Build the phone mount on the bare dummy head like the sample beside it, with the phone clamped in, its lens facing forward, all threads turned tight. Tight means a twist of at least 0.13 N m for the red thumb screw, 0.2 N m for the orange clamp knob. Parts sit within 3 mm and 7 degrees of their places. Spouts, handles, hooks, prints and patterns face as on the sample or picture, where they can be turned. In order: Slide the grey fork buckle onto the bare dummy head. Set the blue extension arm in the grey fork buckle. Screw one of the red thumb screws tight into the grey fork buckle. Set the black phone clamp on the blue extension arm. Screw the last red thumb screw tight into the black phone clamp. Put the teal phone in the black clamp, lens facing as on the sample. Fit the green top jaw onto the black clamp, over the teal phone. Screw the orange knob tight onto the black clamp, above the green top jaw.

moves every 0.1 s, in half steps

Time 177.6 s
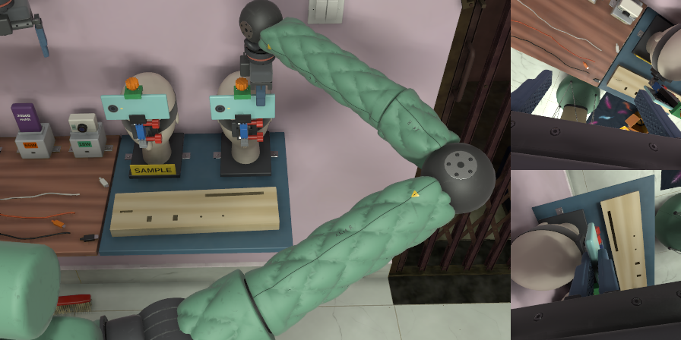C547 R503719511500600504502504400008e584678412 L371689513500600500596500528110e284653422

hold
R497498495500500500517
hold
R499496497
hold
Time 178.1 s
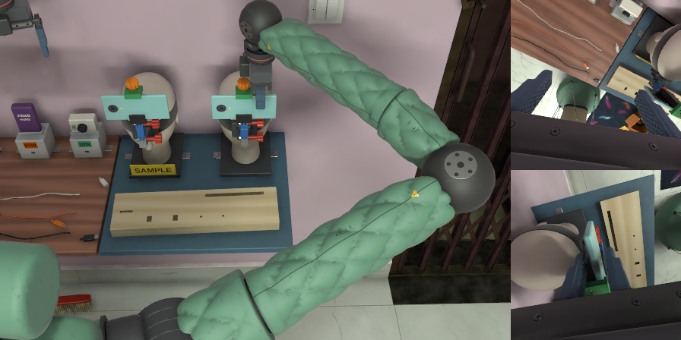C547 R503719511499600503502503400025e584678412 L371689513500600500596500528110e284653422

hold
hold
hold
R499478496
R499458496e489482509
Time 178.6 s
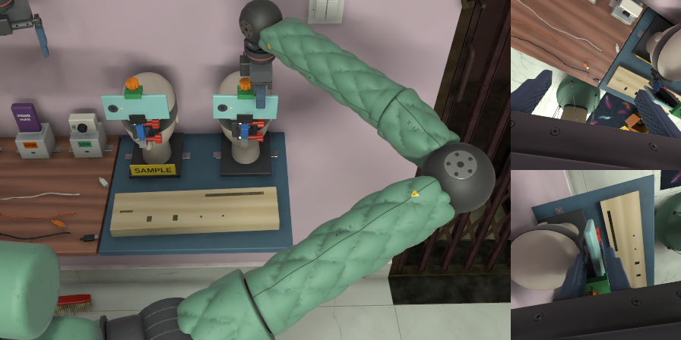C547 R503717511499600503502503400025e584677412 L371689513500600500596500528110e284653422

R499442497e484474510
R497438495501498498500e483468507
R499444489500490500500
R500450481500478500500
R498454474499456497500
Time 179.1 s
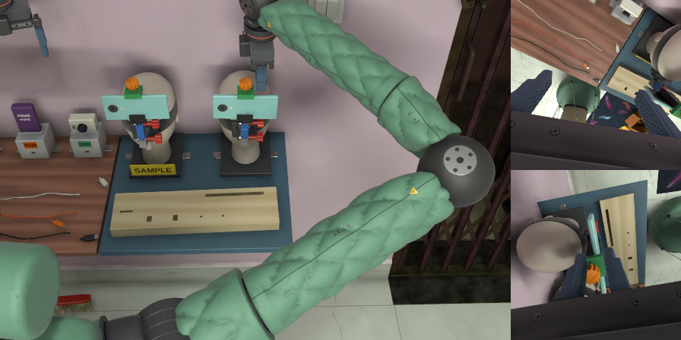C547 R503704510499600503507503400025e582673411 L371689513500600500596500528110e284654422

R492454470499436497525
R483452474499420497500
R474454482499412497500e483482520
R468456490497414497500e477476526
R468458496496416499500
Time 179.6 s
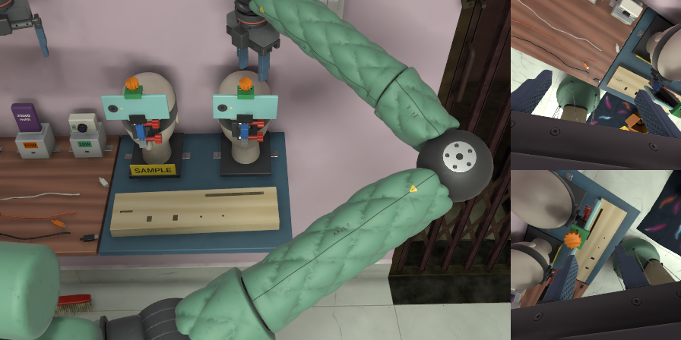C547 R498691504500600501574501433050e580669413 L371689513500600500596500528110e284653422

R473462500498428499500
R478466497500440500500
R483472493500454500500
R490476493500468500500
R496490492500480500500
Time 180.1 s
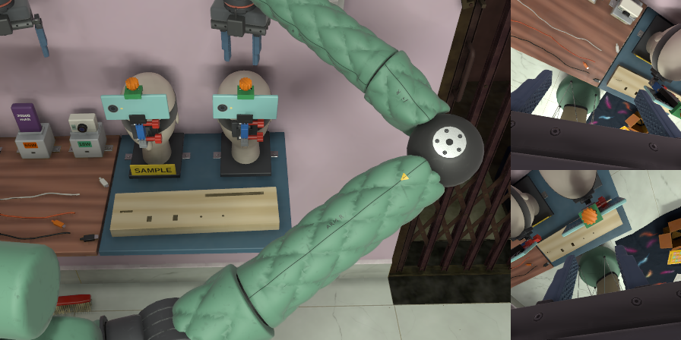C547 R493684504500600500598500479050e576664415 L371689513500600500596500528110e284653422

R497506495498488499500
R499510496500494500500
R499508497500498500500
hold
hold
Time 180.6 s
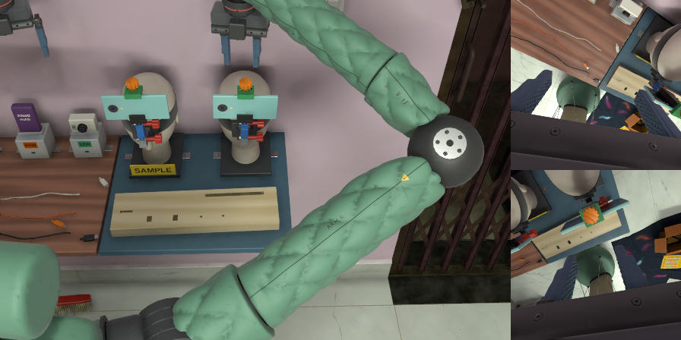C547 R493686504500600500599500485050e577665415 L371689513500600500596500528110e284653422

hold
R499510510500498500500
R498528527500492500500
R498548535500482500500
R498558535502476501500e492520531
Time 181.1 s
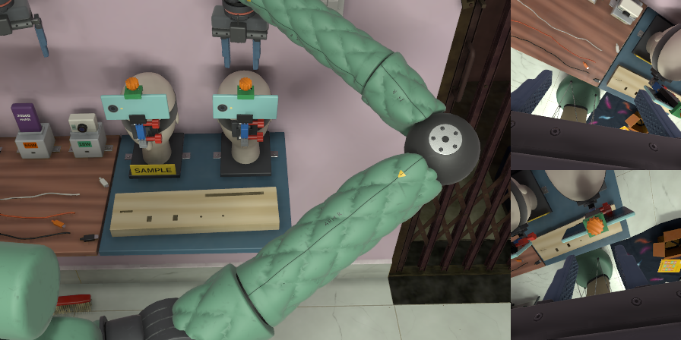C547 R493692509500600499600500491050e576666418 L371689513500600500596500528110e284653422

R499562525502480501500e497526529
R498556512500488500500
R499544502
R499528497
R497514497
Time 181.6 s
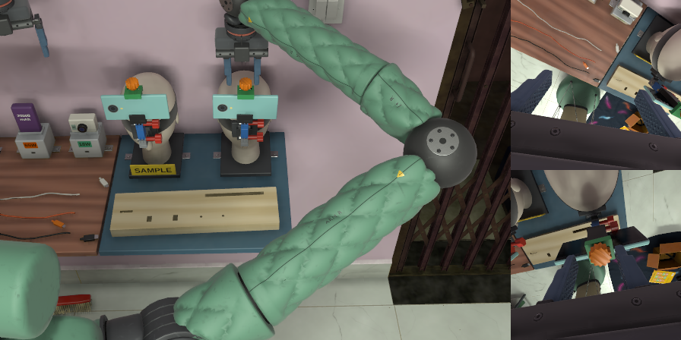C547 R493706513500600499600500502050e577672421 L371689513500600500596500528110e284653422

R499506497
R499502497
R499498497
hold
hold
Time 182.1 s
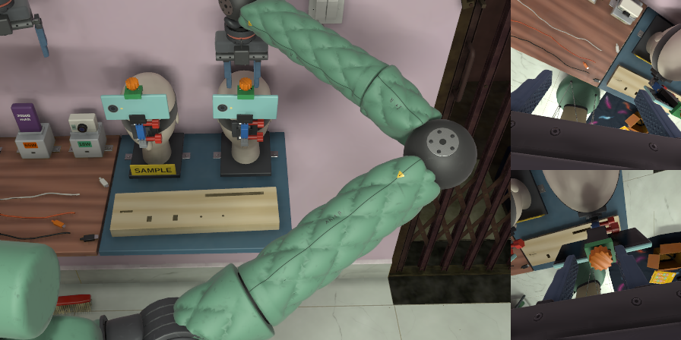C547 R493708513500600499600500502050e577672421 L371689513500600500596500528110e284653422

R495496496
R493496496
R492496498
R492496498
R492496498
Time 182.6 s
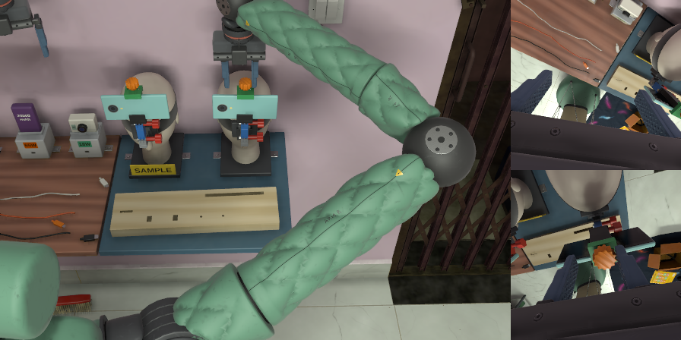C547 R491708513500600499600500502050e577672421 L371689513500600500596500528110e284653422

R493496496
R493496496
hold
R497496497
R497496497
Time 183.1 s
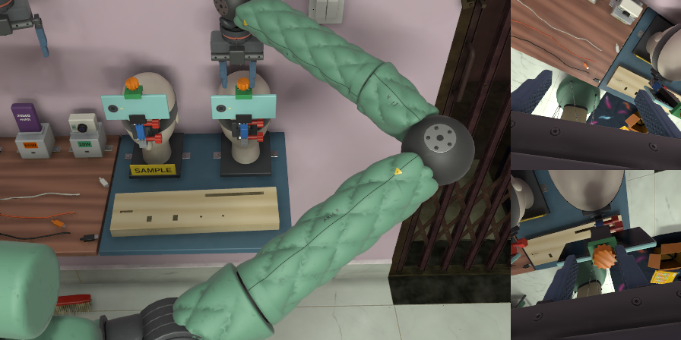C547 R490708513500600499600500502050e576671421 L371689513500600500596500528110e284653422

R497496497
R497496497
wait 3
R497498497
hold
hold
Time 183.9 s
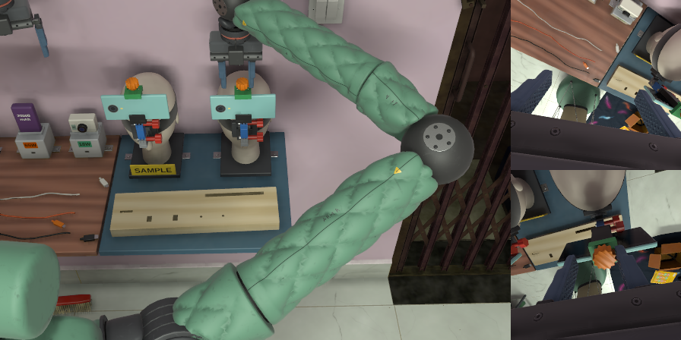C547 R490708513500600499600500502050e576671422 L371689513500600500596500528110e284653422

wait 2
R501496496
hold
R501496496
R503496497
R505494497
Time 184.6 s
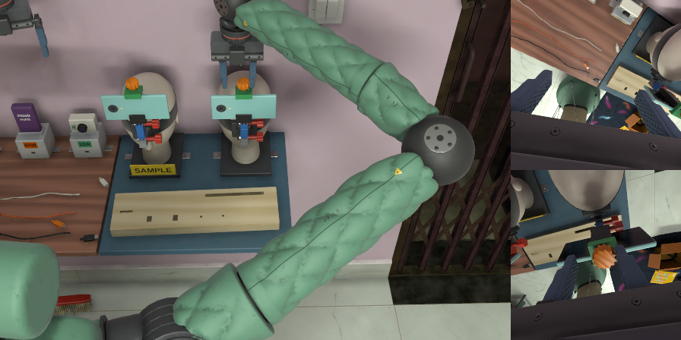C547 R491708513500600499600500502050e576671421 L371689513500600500596500528110e284653422

R507488498
R505478497
R504460495
R503444490
R500432481e489482503
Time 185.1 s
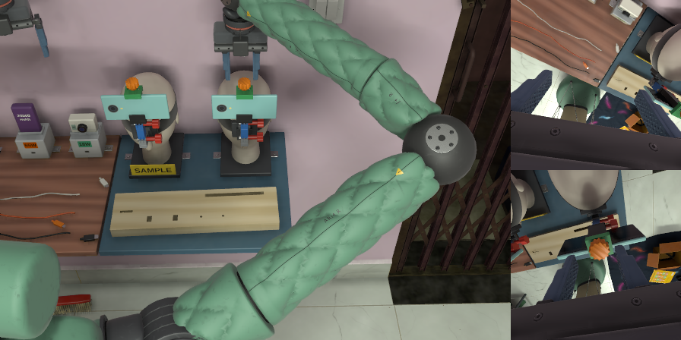C547 R492702513500600500600500502050e576669420 L371689513500600500596500528110e284653422

R498426472
R499438468
R499452468
R499470475
R499482483
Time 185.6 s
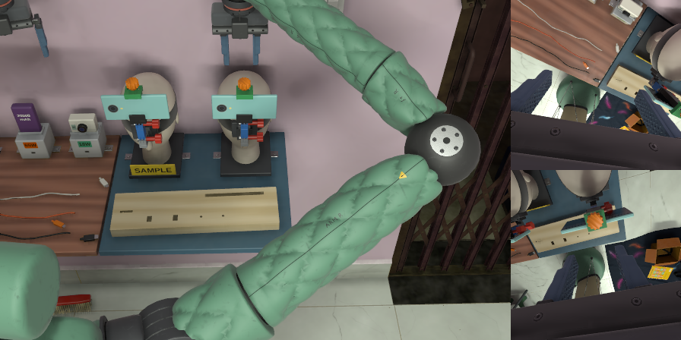C547 R493686506500600500600500502050e576666417 L371689513500600500596500528110e284653422

R499492491
R497496495
hold
hold
hold
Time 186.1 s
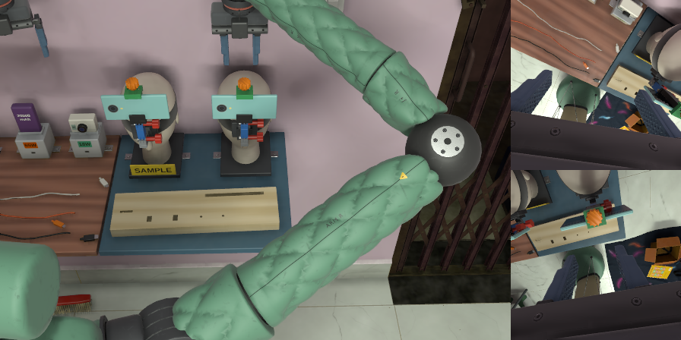C547 R493686505500600499600500502050e576666417 L371689513500600500596500528110e284653422

hold
hold
hold
hold
hold
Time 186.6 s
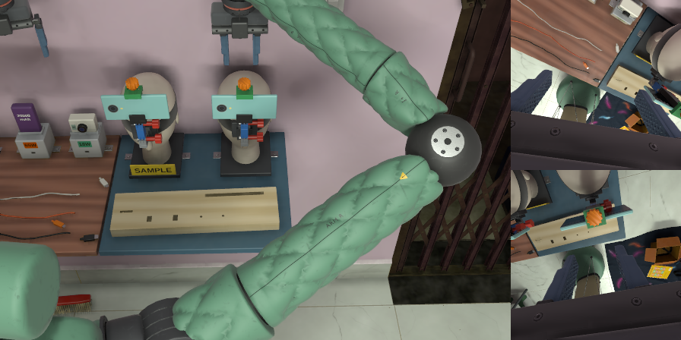C547 R493686505500600499600500502050e576666417 L371689513500600500596500528110e284653422

done
